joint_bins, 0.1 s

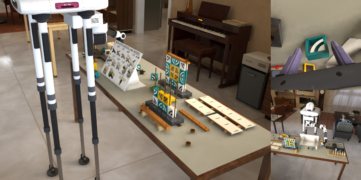R joints -85 92 113 81 74 92 -21, 542 382 50, -39 -20 -90, 48 -88 -1, 68. Torso joints 683. Base. Camera -476 -1789 883, 45 79 -43, 87 -49 2

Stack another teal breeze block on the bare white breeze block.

128 128 128 128 128 128 128 66 128 128 128 128
